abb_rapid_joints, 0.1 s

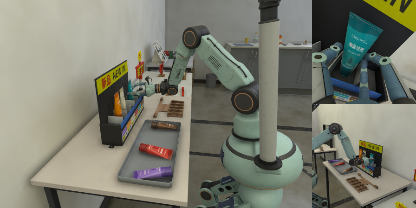R joints 26 37 111 -46 -69 115, 621 -143 154, 96 27 -12, 26 -96 -8, 39, tips 0 -63 147, 8 4 146, -8 5 147. Torso joints 209. Base. Camera 29 900 567, 35 -85 -39, -93 -38 -1
MoveAbsJ [26.4,36.8,110.5,-45.7,-69.1,114.8], vmax, fine, tool0;
g_MoveTo 38.8;
Set_thumb [0.0,-63.4,146.9];
Set_index [8.4,4.4,146.5];
Set_middle [-8.2,4.7,146.6];
Set_torso [208.8];
Set_base [0.0,0.0,0.0];

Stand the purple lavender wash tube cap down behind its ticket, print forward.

MoveAbsJ [26.9,36.4,111.2,-46.1,-69.5,114.8], vmax, fine, tool0;
g_MoveTo 39.3;
Set_thumb [0.0,-64.0,147.1];
Set_index [8.4,4.6,146.4];
Set_middle [-8.1,4.6,146.6];
Set_base [-0.1,0.0,0.0];
